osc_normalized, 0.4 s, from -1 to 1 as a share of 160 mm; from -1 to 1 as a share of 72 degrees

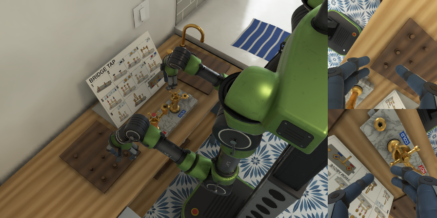R 523 -52 192, 4 9 -100, -85 52 1, 30, tips 0 -24 145, 12 23 146, -12 23 146. L 441 342 173, 0 0 -100, 83 55 0, 46, tips 0 32 145, 12 -31 147, -12 -30 146. Base. Camera -10 644 1262, 35 -44 -83, -78 -62 0

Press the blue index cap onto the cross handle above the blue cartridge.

[0.167, -0.560, -0.123, -0.015, -0.018, 0.033, 0.54, 0.000, 0.000, 0.000, 0.000, 0.000, 0.000, 0.000, 0.000, 0.000, 0.000, -0.002, 0.001, 0.000, 0.000, 0.000, 0.27, 0.000, 0.000, 0.000, 0.000, 0.000, 0.000, 0.000, 0.000, 0.000, 0.000, 0.000, 0.000]
